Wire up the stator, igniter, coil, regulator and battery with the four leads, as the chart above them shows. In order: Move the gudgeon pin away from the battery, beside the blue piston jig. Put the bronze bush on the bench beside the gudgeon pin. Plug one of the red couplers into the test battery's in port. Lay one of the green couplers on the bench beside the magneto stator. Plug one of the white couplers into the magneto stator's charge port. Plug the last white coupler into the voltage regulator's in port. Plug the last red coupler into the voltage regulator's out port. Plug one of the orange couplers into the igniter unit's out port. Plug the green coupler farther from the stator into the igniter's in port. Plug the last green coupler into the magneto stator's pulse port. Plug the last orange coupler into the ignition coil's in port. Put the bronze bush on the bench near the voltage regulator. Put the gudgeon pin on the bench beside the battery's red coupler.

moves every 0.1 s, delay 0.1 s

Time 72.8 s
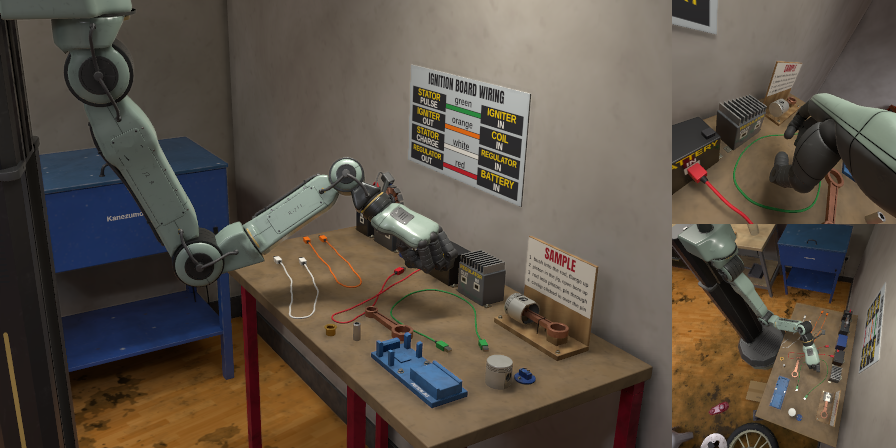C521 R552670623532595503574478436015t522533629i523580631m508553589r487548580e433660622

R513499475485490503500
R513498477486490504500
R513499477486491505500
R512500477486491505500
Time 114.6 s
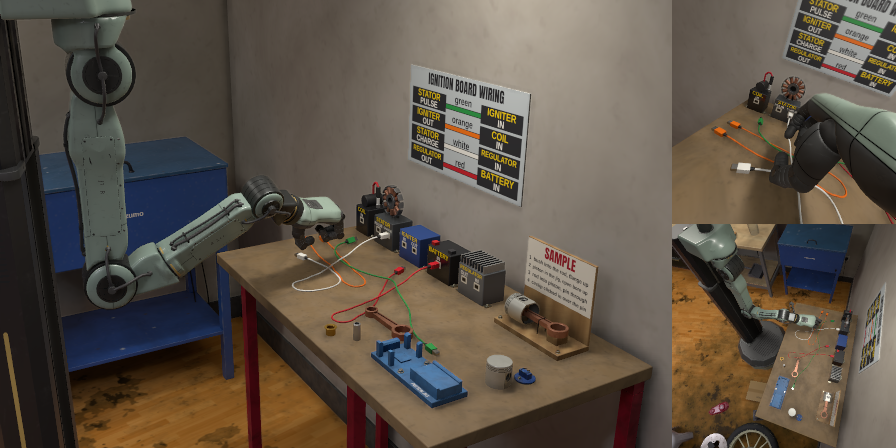C521 R492675679502591541582475552015t522532629i523580630m508552589r487548580e392667613

R496506500494487507500
R498505502495490506500
R499504503496493504500
R499502502498496502500
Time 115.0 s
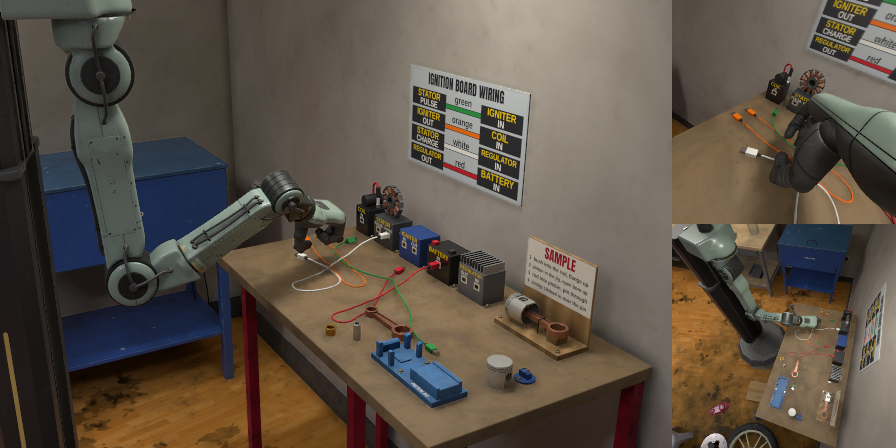C521 R490677680491593535575484564015t522532629i523580630m508552589r487548580e401667616

R499500501499498501500
hold
hold
R499502501
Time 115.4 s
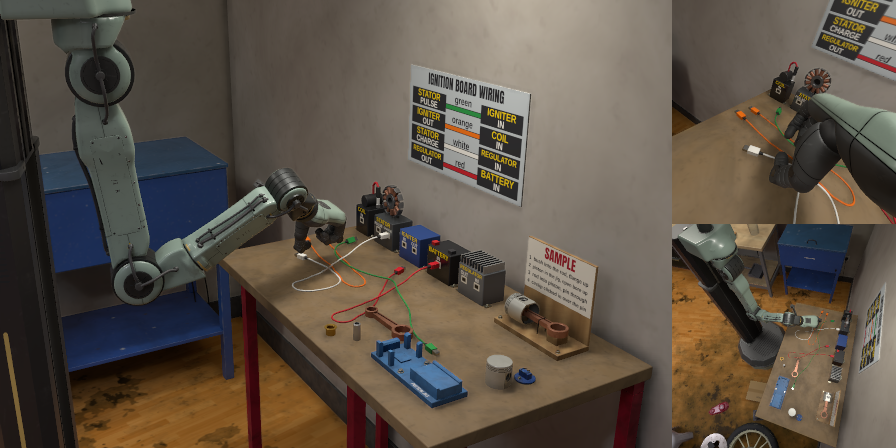C521 R490677680489594534574485565015t522532629i523580630m508552589r487548580e403667616

R494508508498497503500
R489515515497495505500
R488518518496494505500
R487518517496494505500
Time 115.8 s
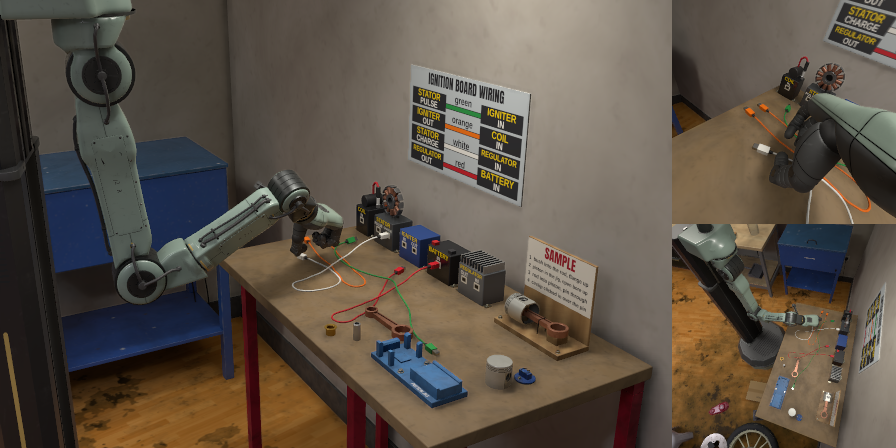C521 R486683685482594529571492570015t522532629i523580630m508552589r487548580e404667617

R490516512497496504500
R494514506499498502500t500501500i500499500
R497511503500499501500
R498507501t500507498i501494498m500500498r500500498
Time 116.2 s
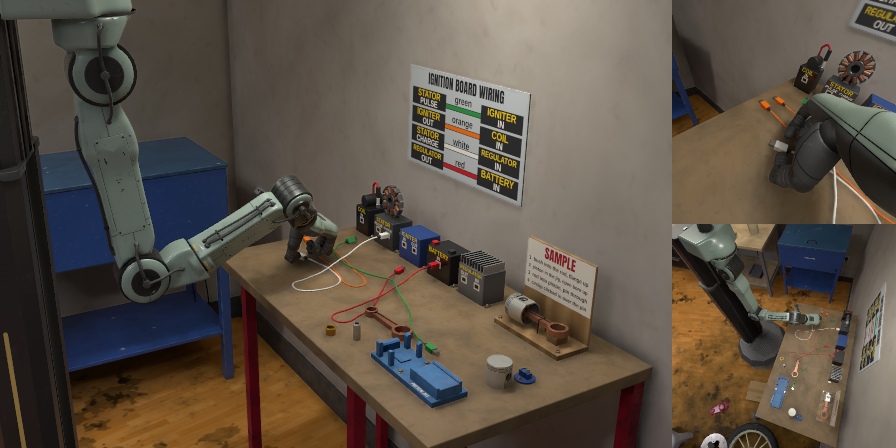C521 R482690689476594525568497573014t523533629i523580630m508552589r487548579e404667618

R499504501t499502500i500497500m500500501r500500501
Rt500503499i501496499m500500499r500500499
Rt500507497i501493497m500500497r500501497
Rt501511496i502490495r500500496
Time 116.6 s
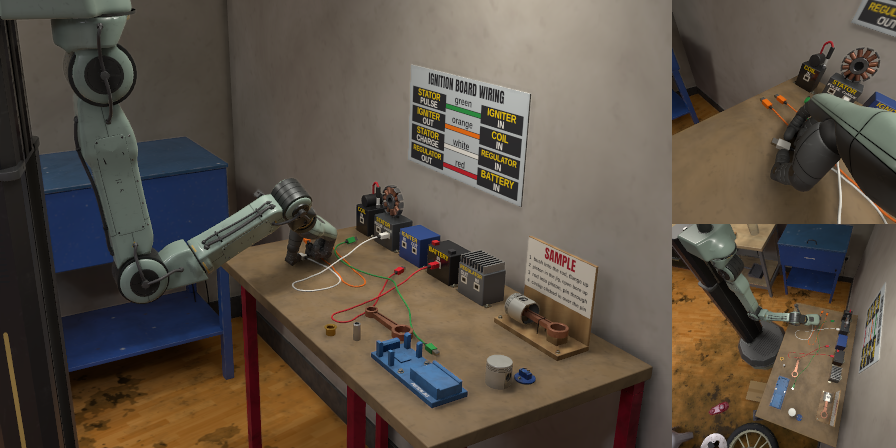C521 R482690689476594525568497573006t523538627i524574629m508552588r487548578e404667618

Rt502516494i503486494m500500496r500500496
Rt502516493i503485493m500500496r500500497
Rm500500496r500500497
Rt502518491i502483491m500500496r500501497
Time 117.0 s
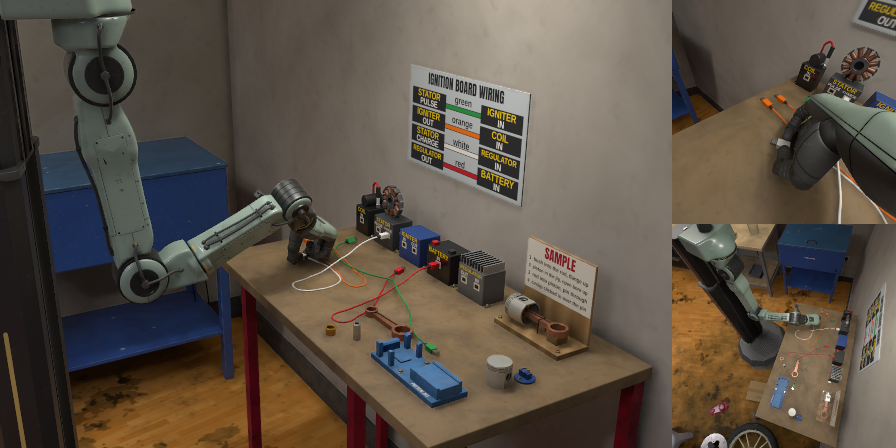C521 R482690689476594525568497573000t523543627i526571629m508552582r487549573e404667618

Rt502518491i502481490m500500496r500501497
Rm500500496r500501497
Rt503519490r500501497
Rm500501498
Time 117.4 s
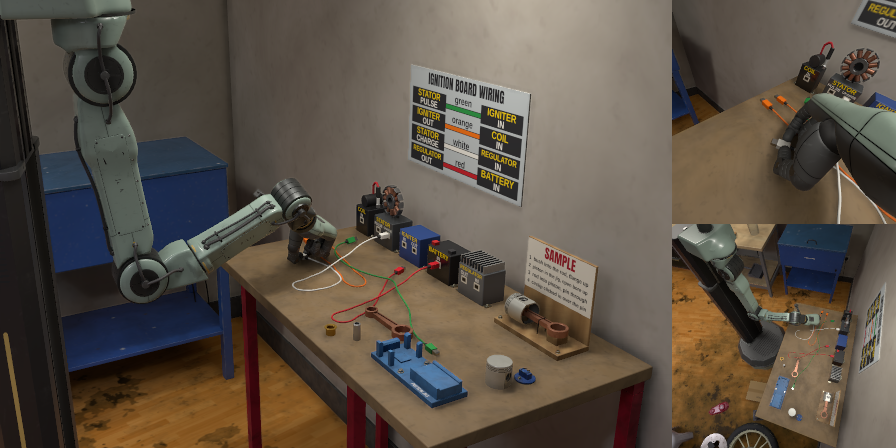C521 R482690689477594526568497573000t522543627i524571630m508552578r487550570e404667618

R500501499
R500497499m500501498r500502499
R500491499
R500485496501504499500
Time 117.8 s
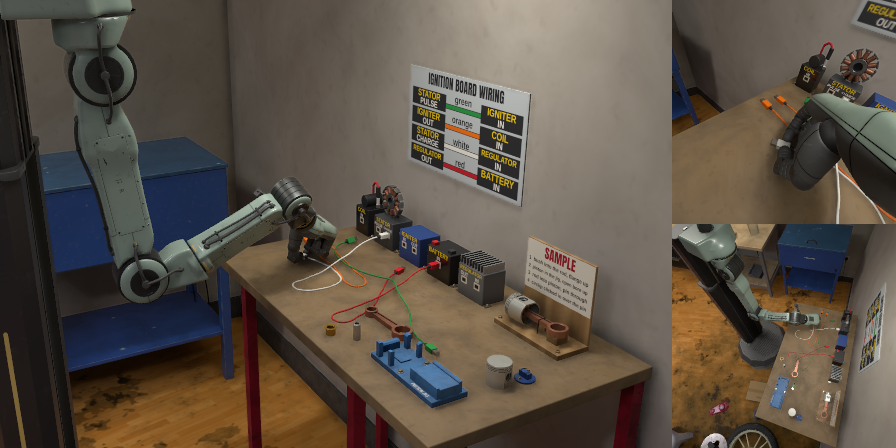C521 R482688689477594525568497573000t522543628i524571630m508554576r487552568e404667618

R501482491503508497500
R503478483504512496500
R505476475505516495500
R509479469506517495500
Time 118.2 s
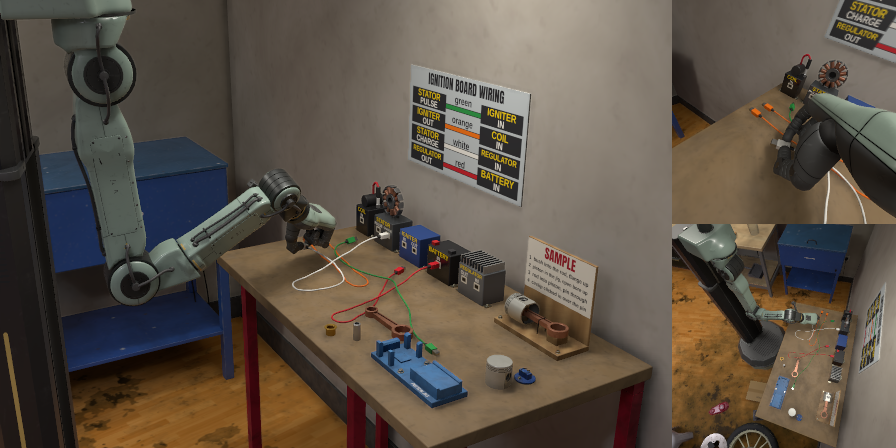C521 R484679682487593534580489560000t522543628i524571630m508554575r487552568e397667615

R512484466506516495500
R513488465505516495500
R514490465504517495500
R516491465504517495500
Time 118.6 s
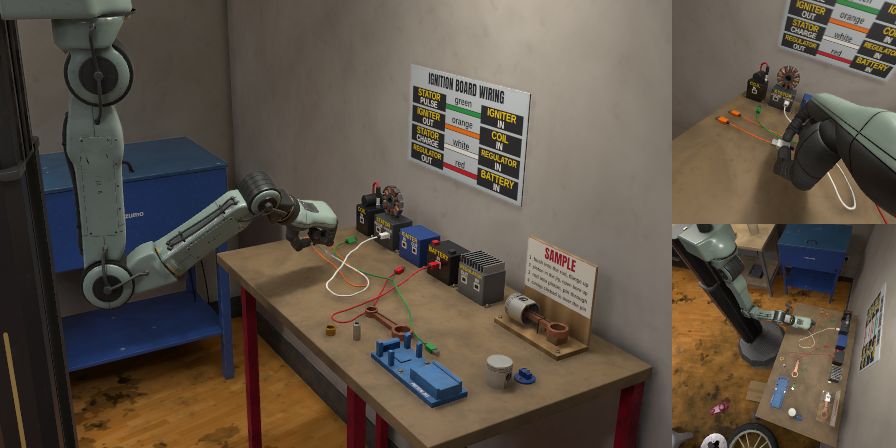C521 R490672667504590543590478537000t522543628i524571630m508554575r487552568e387667612

R517492466504517496500
R519493467503517496500
R522495468503517497500
R524497469503517497500
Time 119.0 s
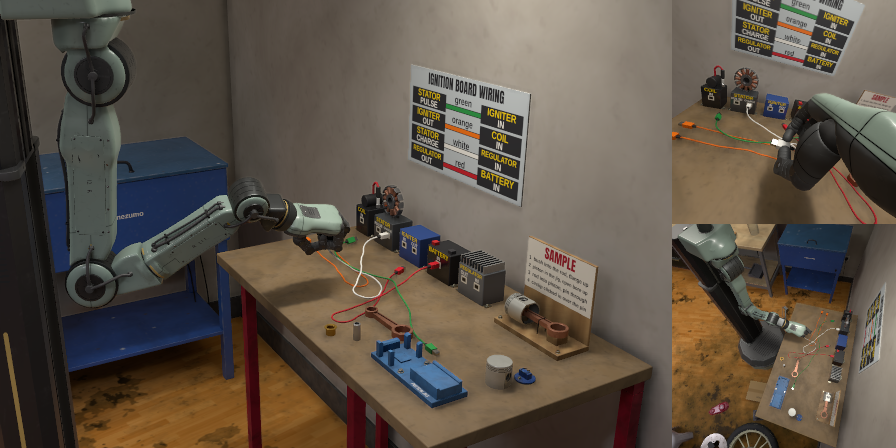C521 R499669652520587545595472511000t522543628i524571630m508554575r487552568e382667613

R526498471502517498500
R528499472502517499500
R529499473502517499500
R530500474503517500500
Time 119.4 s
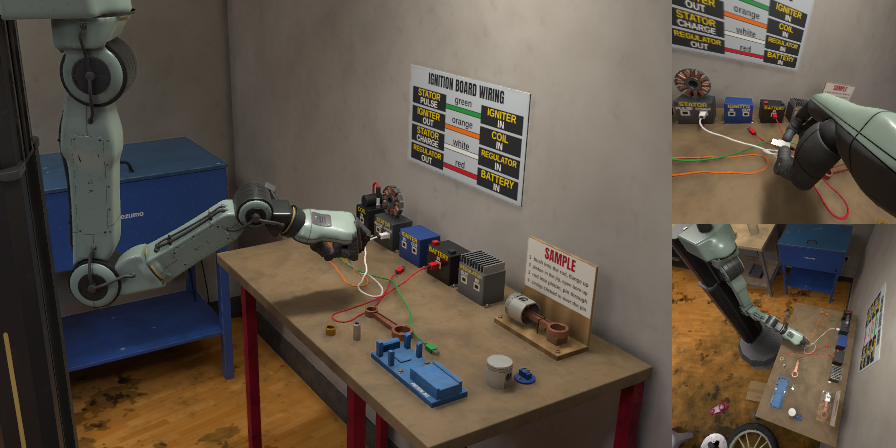C521 R511668639533584542594470486000t522543628i524571630m508554575r487552568e386667614

R531501475503517501500
R532502477502517502500
R532503478502517502500
R533504479502517503500
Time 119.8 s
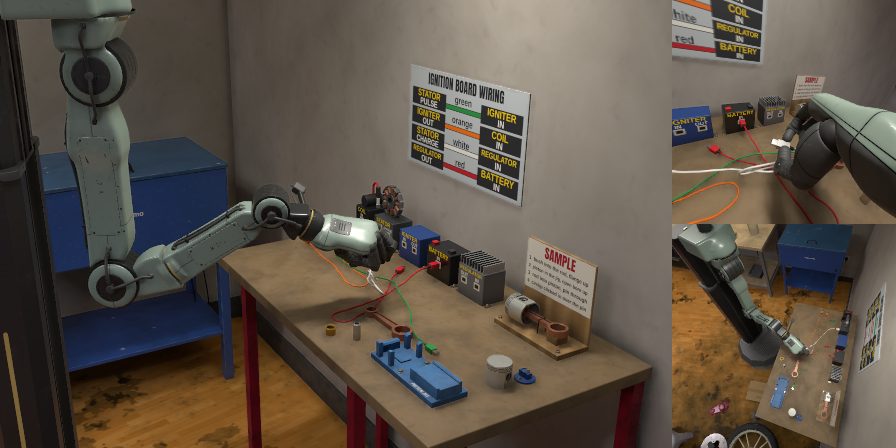C521 R525668628541583537588474461000t522543628i524571630m508554575r487552568e396667614

R534504480502517504500
R535506483502517505500
R536508486502517505500
R537510492502517506500
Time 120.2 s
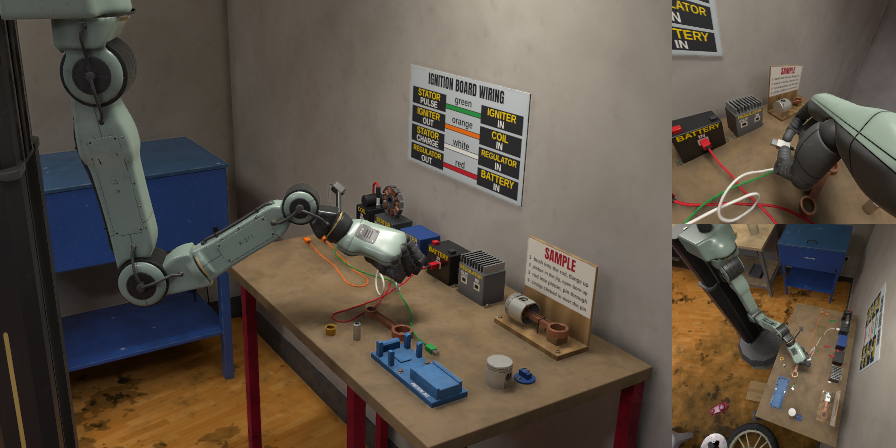C521 R542672619544585529575483437000t522543628i524571630m508554575r487552568e412666615

R537513497502517507500
R536516501502517507500
R535516504502517507500
R531514508501517507500
